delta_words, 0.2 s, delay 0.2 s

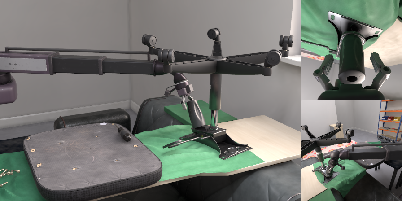R 173 602 1757, 30 91 -31, 53 11 84, 70. Camera 729, 0 30 95, 100 1 0

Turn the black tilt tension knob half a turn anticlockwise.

R right 15 near 11 tipaway 0
